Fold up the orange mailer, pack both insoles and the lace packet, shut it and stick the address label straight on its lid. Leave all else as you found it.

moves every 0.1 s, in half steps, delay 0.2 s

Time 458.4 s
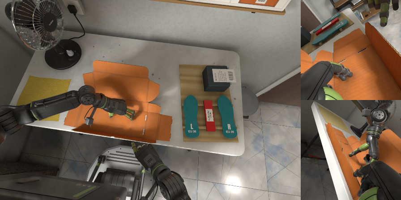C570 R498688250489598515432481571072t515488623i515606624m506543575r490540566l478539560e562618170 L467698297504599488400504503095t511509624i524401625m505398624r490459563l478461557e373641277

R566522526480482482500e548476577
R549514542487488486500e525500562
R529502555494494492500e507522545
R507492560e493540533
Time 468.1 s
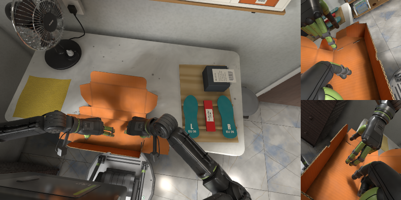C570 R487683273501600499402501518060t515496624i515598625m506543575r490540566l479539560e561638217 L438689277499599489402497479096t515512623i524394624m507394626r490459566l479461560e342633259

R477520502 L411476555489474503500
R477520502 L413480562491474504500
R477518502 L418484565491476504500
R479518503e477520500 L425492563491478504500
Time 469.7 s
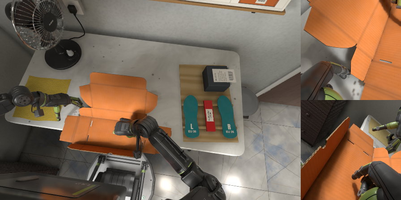C570 R474697275501600500402501517060t515496624i515598625m506543575r490540566l479539560e548649219 L403694303504595469424482437096t515512623i524394624m507394626r490459566l479461560e330618256

R502512499
R502512499
R503516497
R505518497t499500500
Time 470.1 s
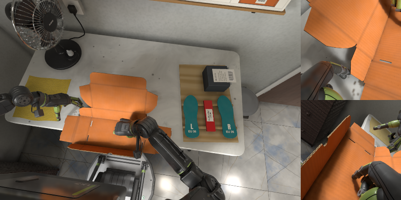C570 R473699275501600500402501518061t516495624i515598625m506543575r490540566l479539560e548649219 L403694303504595469424482437096t515512623i524394624m507394626r490459566l479461560e330618256

R505518497t499501501
Ri500501500
Rt499502501i500502500
hold
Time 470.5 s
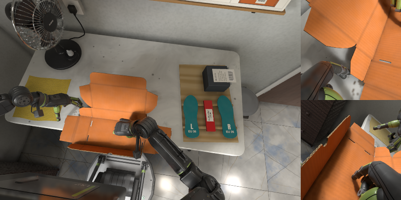C570 R473699275501600500402501518061t516494625i515597626m506543575r490540566l479539560e548649219 L403694303504595469424482437096t515512623i524394624m507394626r490459566l479461560e330618256

R507518498500500500500
Ri500499500m500500499r500500499l500500499
Ri500498500m500500497r500500498l500500498 L506498502
Rr500500497
Rm500500497l500500498
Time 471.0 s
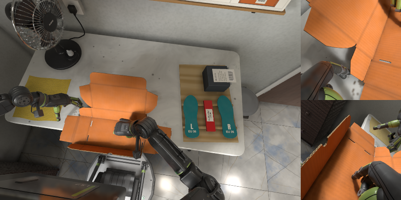C570 R473699275501600500402501518062t516494625i515598626m506543574r490540565l479539559e548649219 L403694303504595469424482437096t515512623i524394624m507394626r490459566l479461560e330618256

hold
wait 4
L509494475500498500500
L513488450
L516484440500498500500
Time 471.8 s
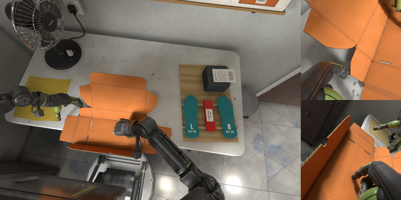C570 R473699275501600500402501518062t516494625i515597626m506543571r490540563l478539557e548649219 L403694302504595469425483437096t515512623i524394624m507394626r490459566l479461560e329617255

L520482441
L527480447499498502500
L535478455
L546480469e508514508
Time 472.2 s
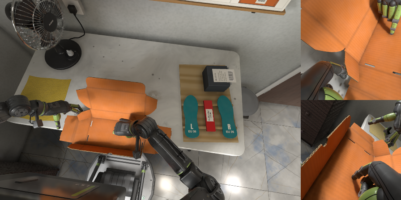C570 R473699275501600500402501518062t515494625i515597626m506543571r490540563l478539557e548649219 L407690290504595470426483435096t515512623i523394624m507394626r490459566l479461560e327615251

L557486482
L562492492
L563498498i502500500
R507518498 L560502501i502499500
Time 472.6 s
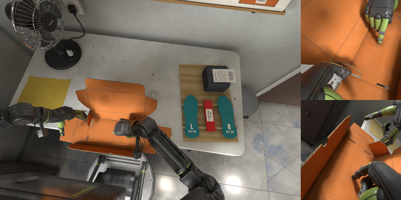C570 R473699275501600500402501518062t515494625i515597626m506543571r490540563l478539557e548649219 L417687284504595469426482435096t515512623i523395624m507394626r490459566l479461560e331621254

L553506504i500499500
L537510510
L521512516i499500500m500499499
L511510513
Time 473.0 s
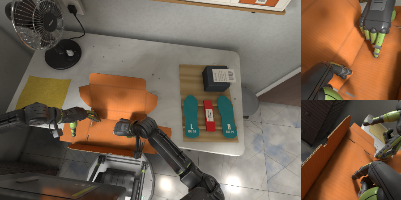C570 R473699275501600500402501518062t515494625i515597626m506543571r490540563l478539557e548649219 L429688284504595469426482435096t515512623i524394624m506394626r490459566l479461560e339630258

L504504507m500498499
L487496503
L466490497
L444484491
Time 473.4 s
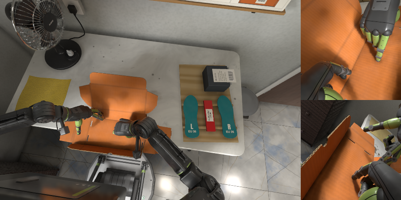C570 R473699275501600500402501518062t515494625i515597626m506543571r490540563l478539557e548649219 L431690286504595469426482435096t515512623i524394624m507394625r490459566l479461560e339630259

L430484492
L424494505
L429504516m500500501
L459506516
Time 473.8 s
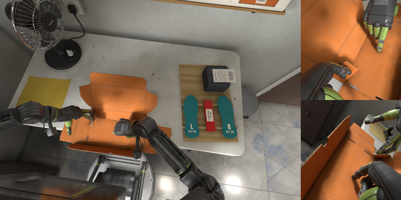C570 R473699275501600500402501518062t515494625i515597626m506543571r490540563l478539557e548649219 L417687285504595469426482435096t515512623i524394624m507393625r490459566l479461560e329618253

L488502507
Lm500501500
L504498501500500500500
hold
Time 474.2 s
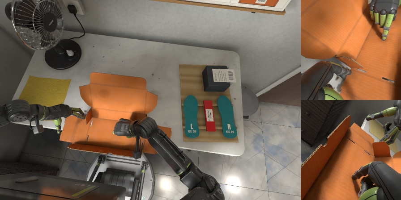C570 R473699275501600500402501518062t515493624i515597626m506543571r490540563l478539557e548649219 L409688287504595469426482435096t515512623i524394624m507393626r490459566l479461560e326614252

hold
L482490458503512497500
L462482415506524491500
L450484400509530490500
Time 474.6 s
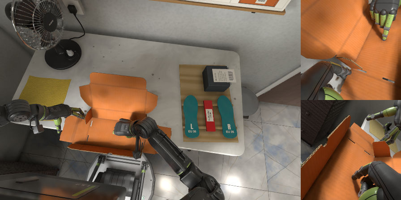C570 R473699275501600500402501518062t515493624i515597626m506543571r490540563l478539557e548649219 L409687286504595470425483436096t515512623i524394624m507394625r490459566l479461560e325611250

L447492403512530493500
L454498407515526498500
L466500408515520500500
L485502424512514501500
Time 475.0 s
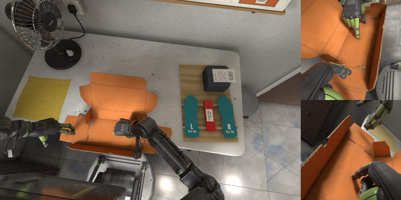C570 R473699275501600501402501518062t515493624i515597626m506543571r490540563l478539557e548649219 L398685265503597477412492453096t515512623i524394624m507394625r490459566l479461560e318591242

L500506444512510503500
L512514456513508506500
L523522461513506506500
L531528475513504506500
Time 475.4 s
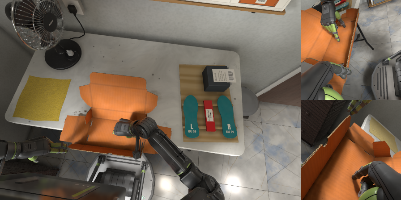C570 R473699275501600500402501518062t515493624i515597626m506543571r490540563l478539557e548649219 L395687250500599487408495462096t515512623i524394624m507394625r490459566l479461560e317588240

L535532495513504506500
L528524520509502505500
L513506545
L506492564501500502500
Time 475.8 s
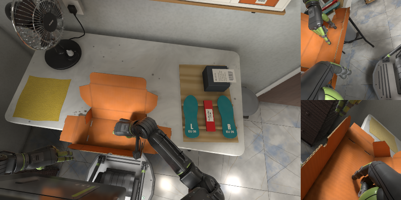C570 R473699275501600501402501518062t515493624i515597626m506543571r490540563l478539557e548649219 L401693246496600497407495464096t515512623i524394624m507394625r490459566l479461560e319601239

L507488568
L516484564
L523482560m498499500
L538482543
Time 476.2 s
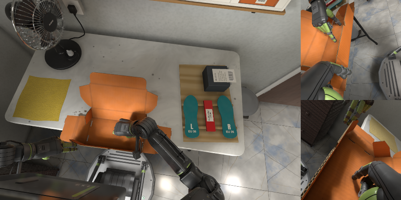C570 R473699275501600501402501518062t515493624i515597626m506543571r490540563l478539557e548649219 L402692259494600498407494464096t515512623i524394624m507395626r490459566l479461560e320602243

L555486519500500500500m498497499e520544526
L563494496
L563502482m500499499
L551508472i501497499m501500500
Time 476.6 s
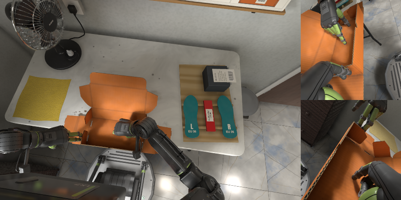C570 R473699275501600500402501518062t515493624i515597626m506543571r490540563l478539557e548649219 L411689266495600498407494464096t515512623i523397625m505393625r490459566l479461560e324611248

L534512472i501497499
L521512477
L513510483m500501500
L505504495
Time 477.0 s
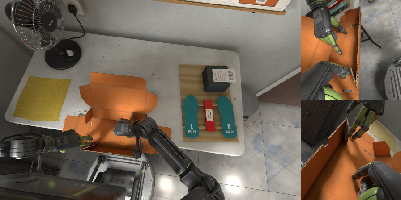C570 R473699275501600500402501518062t515493624i515597626m506543571r490540563l478539557e548649219 L421691260495600498407494464096t515512623i523394624m506393625r490459566l479461560e328620248

L496498507
L478490527i501500500
L455484544
L436488539i501501500
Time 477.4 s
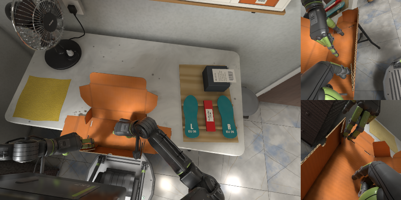C570 R473699275501600500402501518062t515493624i515597626m506543571r490540563l478539557e548649219 L421691260495600498407494464096t515512623i524392624m506394625r490459566l479461560e327619248

L423498517i500501500
L440502501
L474500497i499500500
L498500501
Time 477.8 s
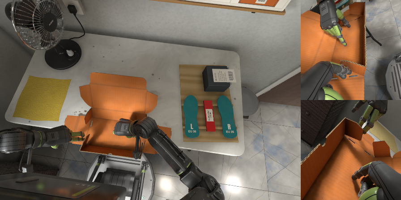C570 R473699275501600500402501518062t515493624i515597626m506543571r490540563l478539557e548649219 L406690266495600498407494464096t515512623i524394624m506394625r490459566l479461560e321603246

hold
hold
hold
hold
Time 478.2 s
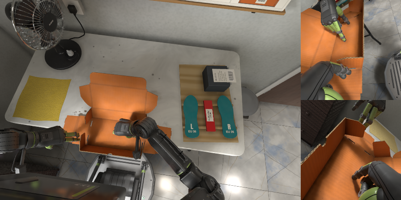C570 R473699275501600500402501518062t515493624i515597626m506543571r490540563l478539557e548649219 L404690266495600498407494464096t515512623i524394624m506394625r490459566l479461560e320602245

hold
Le501494511
hold
Le502490515
